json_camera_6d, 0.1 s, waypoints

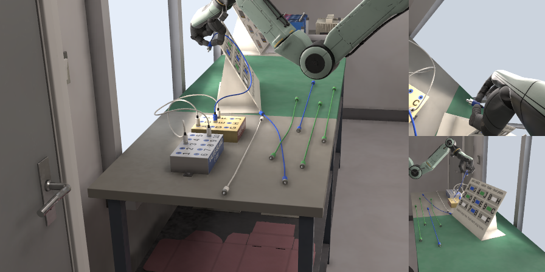R 22 -298 1938, 22 69 69, -90 -11 41, 0, tips 23 42 128, 24 67 131, 8 54 76, -14 52 67. Base. Camera 673, -4 -94 -35
{"arm": {"position": [0.022, -0.298, 1.938], "rotation": [-0.363, 0.713, -0.600, -0.904, -0.114, 0.411], "gripper": 0.000, "thumb": [0.023, 0.042, 0.128], "index": [0.024, 0.067, 0.131], "middle": [0.008, 0.054, 0.076], "ring": [-0.014, 0.052, 0.067]}, "base": [0.000, 0.000, 0.000]}

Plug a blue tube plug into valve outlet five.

{"arm": {"position": [-0.042, -0.302, 1.901], "rotation": [-0.043, 0.816, -0.577, -0.997, 0.003, 0.079], "gripper": 0.000, "thumb": [0.026, 0.058, 0.120], "index": [0.028, 0.051, 0.120], "middle": [0.008, 0.054, 0.076], "ring": [-0.014, 0.051, 0.068]}, "base": [0.000, 0.000, -0.001]}
